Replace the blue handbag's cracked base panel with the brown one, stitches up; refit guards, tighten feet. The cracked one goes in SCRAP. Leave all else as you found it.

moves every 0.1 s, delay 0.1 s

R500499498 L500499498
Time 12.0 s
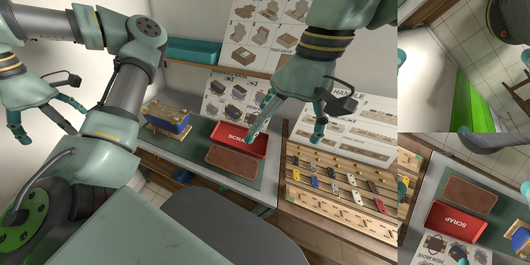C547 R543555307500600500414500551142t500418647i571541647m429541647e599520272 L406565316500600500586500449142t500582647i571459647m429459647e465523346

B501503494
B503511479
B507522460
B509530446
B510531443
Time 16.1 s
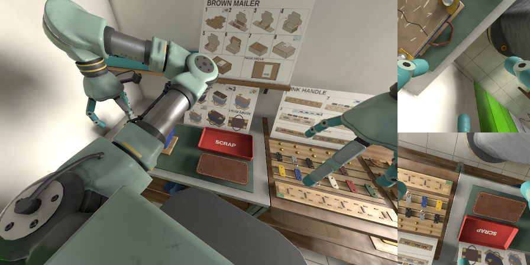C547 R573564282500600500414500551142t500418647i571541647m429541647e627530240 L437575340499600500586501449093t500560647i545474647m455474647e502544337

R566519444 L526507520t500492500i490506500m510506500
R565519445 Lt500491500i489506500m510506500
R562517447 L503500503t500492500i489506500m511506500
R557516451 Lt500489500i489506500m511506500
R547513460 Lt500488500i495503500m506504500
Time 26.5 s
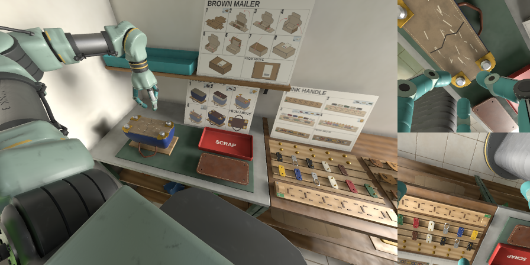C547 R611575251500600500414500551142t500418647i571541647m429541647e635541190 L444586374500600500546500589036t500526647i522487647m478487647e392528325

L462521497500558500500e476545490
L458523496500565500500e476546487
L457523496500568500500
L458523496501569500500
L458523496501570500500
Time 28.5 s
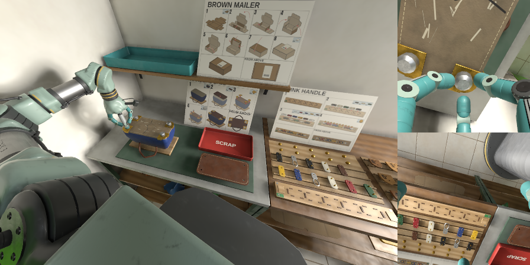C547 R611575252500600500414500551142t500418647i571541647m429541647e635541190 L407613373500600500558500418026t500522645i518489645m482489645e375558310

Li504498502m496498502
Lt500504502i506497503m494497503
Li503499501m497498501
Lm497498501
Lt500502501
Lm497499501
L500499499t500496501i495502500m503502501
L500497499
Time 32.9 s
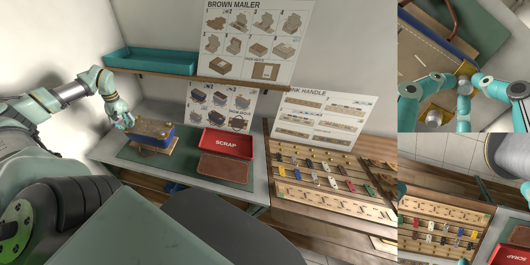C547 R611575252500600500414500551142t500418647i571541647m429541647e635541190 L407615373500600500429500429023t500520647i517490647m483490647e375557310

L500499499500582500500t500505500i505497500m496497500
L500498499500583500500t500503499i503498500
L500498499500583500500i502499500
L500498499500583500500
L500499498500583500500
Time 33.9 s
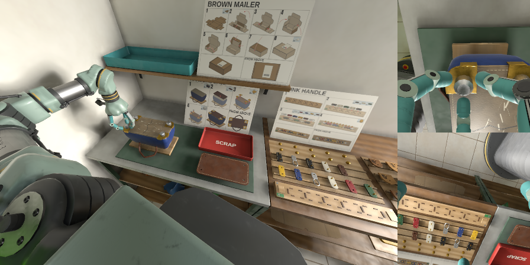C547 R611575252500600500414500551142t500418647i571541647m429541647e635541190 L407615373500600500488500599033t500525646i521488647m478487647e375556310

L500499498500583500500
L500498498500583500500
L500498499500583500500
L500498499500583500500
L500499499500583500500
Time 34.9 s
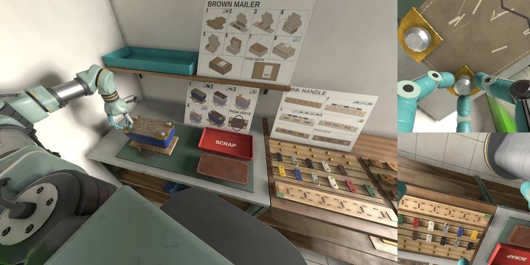C547 R611575252500600500414500551142t500418647i571541647m429541647e635541190 L407615373500600500585500447026t500521646i518489647m482489647e375555310

L500499499500534500500t500496500i496503500m505503500
Lt500496500i500500499m501501499
Lt500498499i495503498m506502497
Lt500493496i489507494m512505493
Lt500489494i483510491m518509491
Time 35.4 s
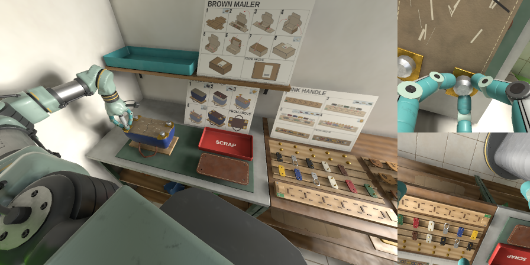C547 R611575252500600500414500551142t500418647i571541647m429541647e635541190 L407615373500600500557500418021t500518646i516490647m484492647e375555310

L500498499500486500500t500488494i483510490m518509490
L500498499500463500500i484509491
L501497499500439500500m517508491
L501497499500425500500t500490496i486507493m515507493
L501498499500419500500t500492496i488506494m512506494
L500498499501417500500t500491496i487507493m514507493
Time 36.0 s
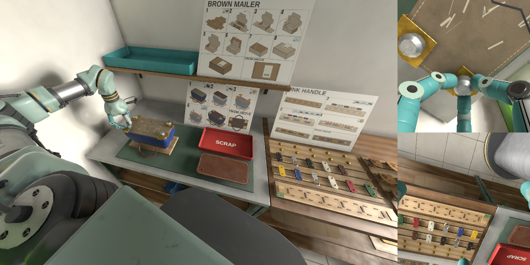C547 R611575252500600500414500551142t500418647i571541647m429541647e635541190 L407615373500600500590500456019t500518646i516491646m485492646e375555310

L500498499501417500500t500490495i485508492m516508492
L500498499501417500500t500488494i484509491m517509490
L500498499500417500500
L500498499500417500500m517509491
L500497499500417500500t500489495
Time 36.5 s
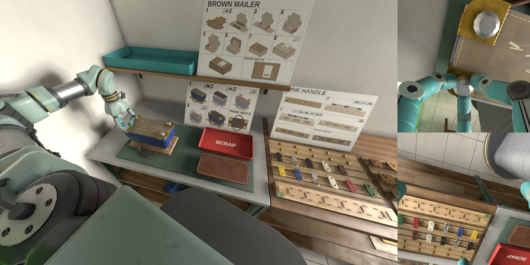C547 R611575252500600500414500551142t500418647i571541647m429541647e635541190 L407615373500600500579500561019t500518646i516491646m485492646e375555310

Re501500501 L500498499500417500500e501503502
L500498499500416500500
L500498499500416500500
L500498498500417501500
L500498498500417501500
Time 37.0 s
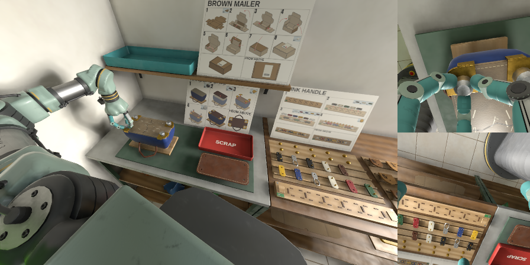C547 R611575251500600500414500551142t500418647i571541647m429541647e635540190 L407615373500600500479500598019t500518646i516491646m485492646e375555310

L500498498500417500500
L500498498500417500500
L500498498500417500500
L500498498500417500500
L500498498500417500500
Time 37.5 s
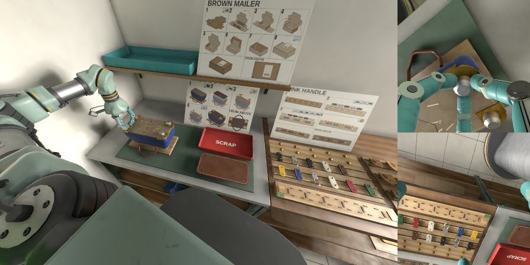C547 R611575251500600500414500551142t500418647i571541647m429541647e635540190 L407615373500600500403500523019t500518646i516491646m485492647e375555310

Re501500501 L500498498500416500500e501503501
L500498498500416500500
L500498498500416500500
L500497498500444500500t500494497i491504496m509504496
L500497498500492500500t500501500i499500500m501500500
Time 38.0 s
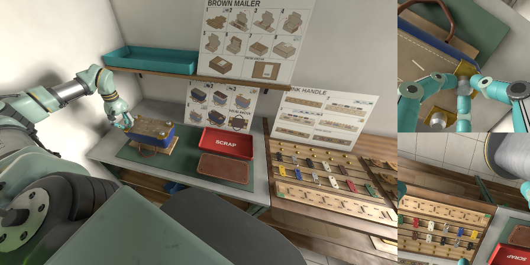C547 R611574251500600500414500551142t500418647i571541647m429541647e635540190 L407614373500600500437500422019t500518646i516491646m485492647e375556310

L501497498500539500500t500502500i501499500m499499500
L501497499500568500500t500503500i502499500m498499500
L501498499500579500500t500504500i503500499m497498499
L500498499500582500500t500504500i504498499m495497499
L500499499500583500500i504498500
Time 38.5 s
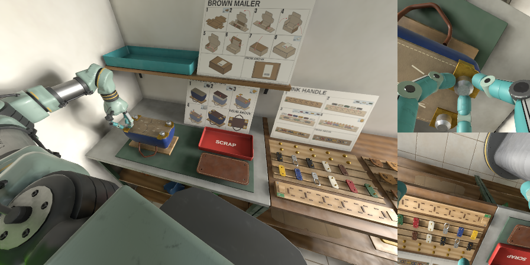C547 R611574251500600500414500551142t500418647i571541647m429541647e635540190 L407614373500600500416500446026t500521646i518490646m482490647e375555310

L500498499500583500500t500502500m498498500
L500498499500583500500t500501501
L500498499500583500500
L500498499500583500500
Re501500501 L500498499500583500500e501503501
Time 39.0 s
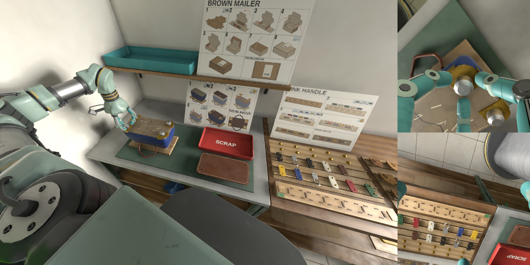C547 R611574252500600500414500551142t500418647i571541647m429541647e635540190 L407614373500600500421500562033t500524647i521488646m478488646e375554310

L500499498500583500500t500501500
L500499498500583500500
L500499499500583500500
L500499499500583500500
L500498499500583499500
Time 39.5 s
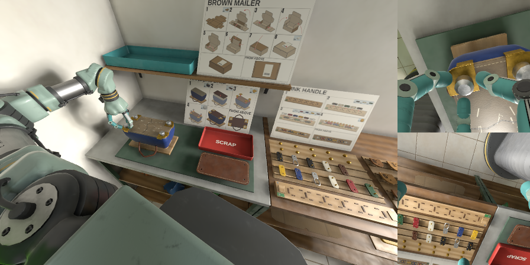C547 R611574252500600500414500551142t500418647i571541647m429541647e635540190 L407614373499600500510500599034t500525647i521488646m478488646e375555310

L500498499500583499500
L500498499500583499500
L500498498500583500500
L500499498500583500500
L500498499500583500500
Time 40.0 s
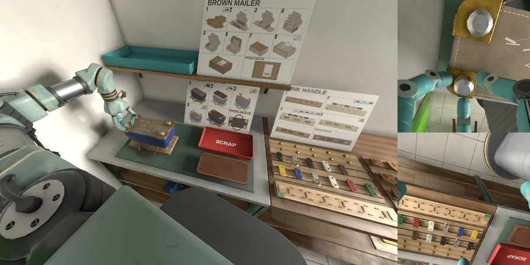C547 R611574252500600500414500551142t500418647i571541647m429541647e635540190 L407614373500600500594500534034t500525647i521488646m478488646e375554310

L500499499500583500500t500494500i496502500m504502500
L500499499500583500500
L500499499500570500500t500494500i496502500m504502500
L500499499500546500500t500494500i496502500m504502500
Lt500494500i496502500m504502500
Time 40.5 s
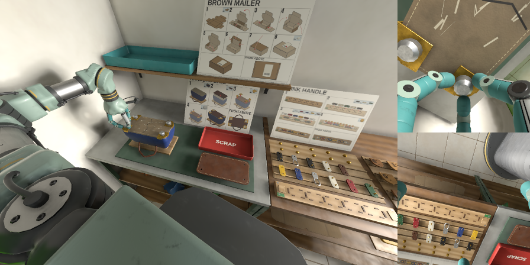C547 R611574252500600500414500551142t500418647i571541647m429541647e635540190 L407614373500600500572500431025t500520647i518490646m482489646e375554310

L500499499t500500499i500501500m504502500
Lt500495498i496503498m504502498
Lt500490495i490507494m510506494
Lt500488495i488507494m511506494
hold
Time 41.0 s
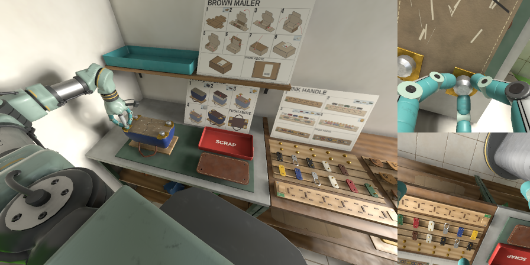C547 R611574252500600500414500551142t500418647i571541647m429541647e635540190 L407614373500600500558500418020t500517647i516490646m484491646e375554310

L500498499500487500500
L500498499501463500500
L500498499501440500500i488507494m511506494
L500498499501425500500
L500498499500419500500m511507494
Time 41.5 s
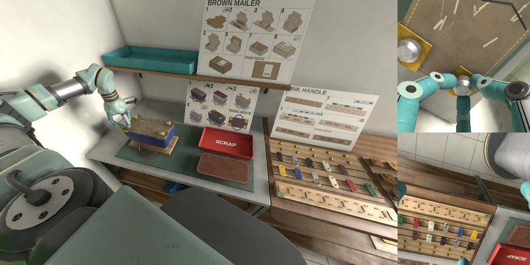C547 R611574252500600500414500551142t500418647i571541647m429541647e635540190 L407614373500600500584500446020t500517647i516491646m485491646e375553310

L500498499500417500500t500488494i486508492m513508493
L500498499500417500500t500486494i484509492m514509492
L500498499500417500500t500486493i484509491
L499498499500417500500m515509492
L499498498500416500500
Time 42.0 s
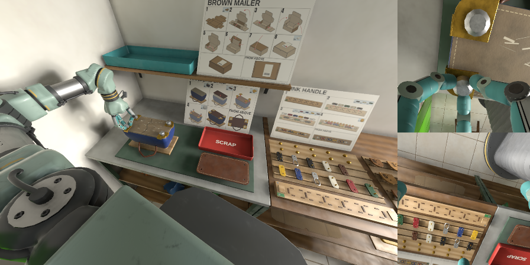C547 R611574251500600500414500551142t500418647i571541647m429541647e635540190 L407614373500600500586500552019t500517647i516491646m484491646e375553310

L499498498500416500500
L500498498500416501500
L500498498500417501500
L500498498500417501500
L500498498500417500500
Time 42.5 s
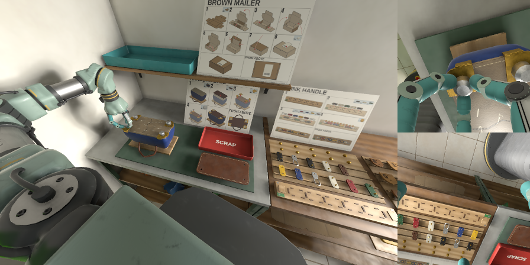C547 R611574251500600500414500551142t500418647i571541647m429541647e635540190 L407614373500600500479500598019t500517647i516491646m484491646e375553310

L500498498500417500500
L500498498500417500500e500503502
L500498498500417500500
L501498498500417500500
L501498498500417500500
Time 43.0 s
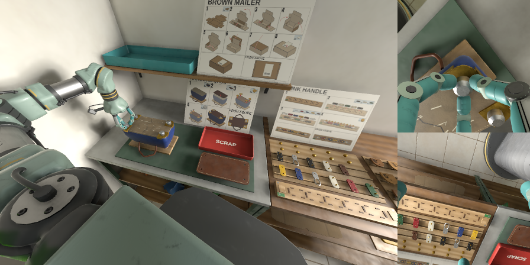C547 R611573251500600500414500551142t500418647i571541647m429541647e635539190 L407613373500600500403500523019t500517646i515490646m484491646e375553310

L501498498500417500500
L501498498500417500500
L501498498500417500500
L501498499500417500500
L501498499500443500500t500493497i492505496m508504496
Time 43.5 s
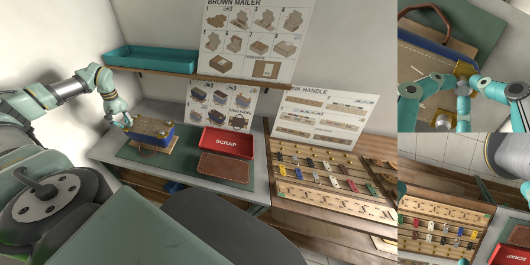C547 R611573252500600500414500551142t500418647i571541647m429541647e635539190 L407613373500600500437500422019t500517646i515490646m484491646e375553310

L501498499500491500500t500500501i499500500m501500500
L501497499500538500500t500501500i501499500m499499500
L500498499500568500500t500502500i502499500m498499500
L500498499500579500500t500503499i504499500m497498500
L500499499500582500500t500506499i505498500m496497500
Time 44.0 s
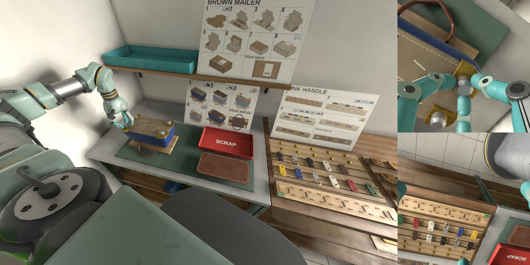C547 R611573252500600500414500551142t500418647i571541647m429541647e635539191 L407613373500600499416500446025t500520647i518489646m481490646e375552310

Re501500501 L500498499500583500500t500506499e501503501
L500498499500583500500t500504500
L500498499500583500500t500501500
L500499498500583500500
L500499498500583500500
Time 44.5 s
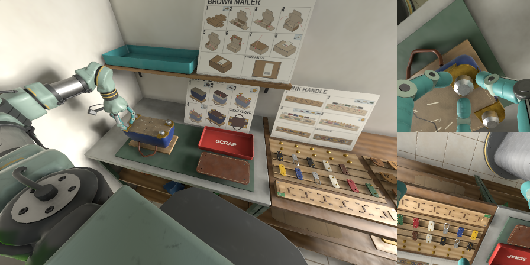C547 R611573252500600500414500551142t500418647i571541647m429541647e635539190 L407612373500600500415500552034t500525646i521487646m478488647e375553310

L500499498500583500500
L500498499500583500500
L500498499500583500500
L500498499500583500500
L500499499500583499500
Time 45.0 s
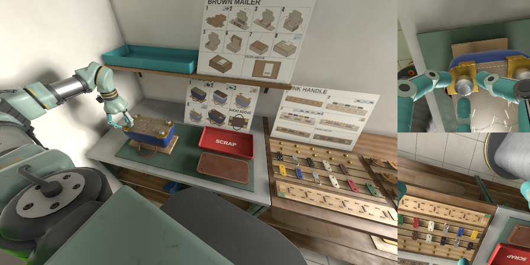C547 R611573252500600500414500551142t500418647i571541647m429541647e635539190 L407612373499600500499500600034t500525646i521487646m478488647e375552310

L500499499500583499500
L500499499500583500500
L500498499500583500500
L500498499500583500500
L500498498500583500500
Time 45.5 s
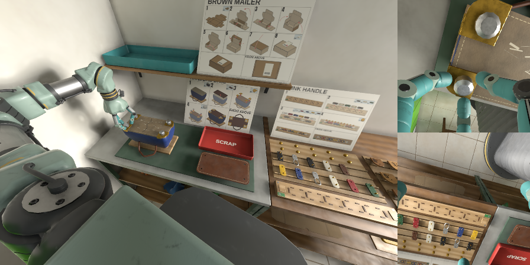C547 R611573252500600500414500551142t500418647i571541647m429541647e635539190 L407612373500600500590500544034t500525646i521487646m478488647e375552310

L500498498500583500500
L500499498500583500500t500496500i497502500m504502500
L500499499500583500500
L500500499500570499500t500496500i497502500m504502500
L500499499500546499500t500496500i497502500m504503500
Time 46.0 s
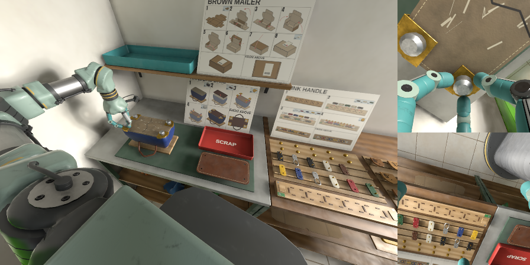C547 R611573252500600500414500551142t500418647i571541647m429541647e635539190 L407613373500600500572500431027t500521646i519489646m482489647e375551310

L500499499t500496500i497502500m504503500
Lt500496500i497502500m504503500
Lt500501500i496502500m500500499
Lt500496498i495503498m507503497
L500499499500496501500t500491495i490506494m513506493
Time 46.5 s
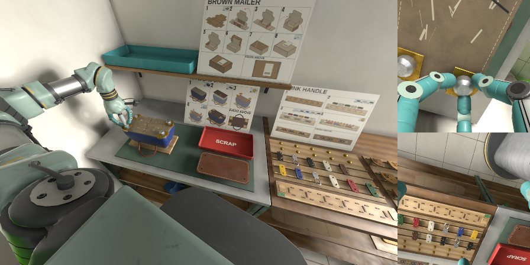C547 R611573252500600500414500551142t500418647i571541647m429541647e635539191 L407613373501600500558500418023t500519647i517490647m483491647e375551310

L500499499500475501500t500490496i490506494m513507494
L500498499500451500500
L500498499500431500500t500492497
L500498499501421500500i489505495
L500498499500418500500t500491496i488505494m511508494
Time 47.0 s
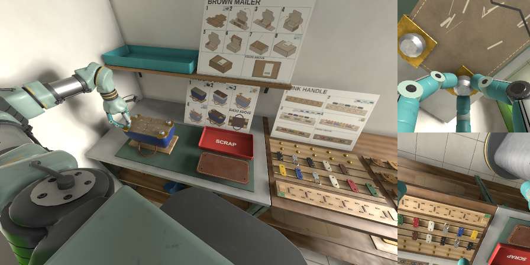C547 R611573252500600500414500551142t500418647i571541647m429541647e635539191 L407613373500600500590500456020t500518646i517492646m485491646e375551310

L500498499501417500500t500490495i486505493m512509493
L500498499500417500500t500488495i485506493m514510492
L500498499500417500500t500488494i484507492m515511491
L500498499500417500500
L500498499500417500500
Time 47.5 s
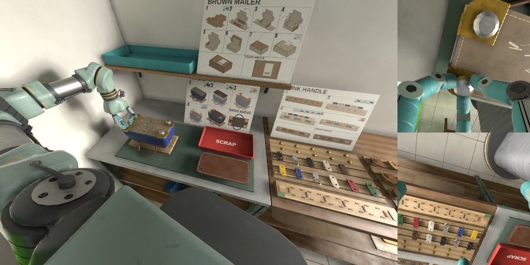C547 R611573252500600500414500551142t500418647i571541647m429541647e635539190 L407613373500600500579500561019t500517646i516492646m485491646e375551310

L500498498500417501500
L500498498500417501500
L500498498500416501500
L500498498500416500500
L500498498500417500500
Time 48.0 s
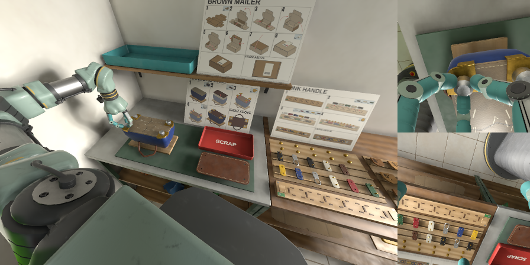C547 R611573251500600500414500551142t500418647i571541647m429541647e635539190 L407613373500600500479500598019t500517646i516491646m485491646e375551310

L500498498500417500500
L500498498500417500500i484506492m514512491
L500498498500417500500
L500498499500417500500
Re501500501 L500498499500417500500i486508492m516508491e501505502
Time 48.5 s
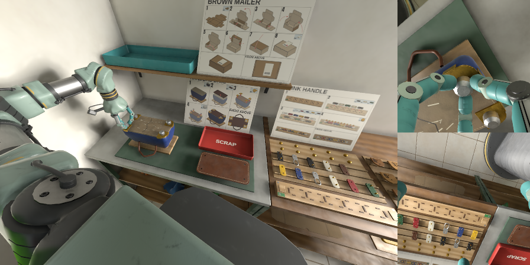C547 R611573251500600500414500551142t500418647i571541647m429541647e635539190 L407613373500600500403500523019t500517646i514490646m483494646e375551310

L500499499500417500500
L501499499500417500500t500489495i487510492m518506491
L501499499500417500500
L500498499500421500500
L500497499500442500500
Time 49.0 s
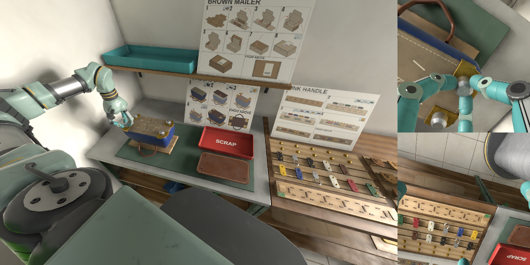C547 R611573252500600500414500551142t500418647i571541647m429541647e635539190 L407612373501600500437500422019t500517646i515491646m483494646e375552310

L500495499500466500500
hold
Lt500493497i491506495m513503494
hold
Li491507495
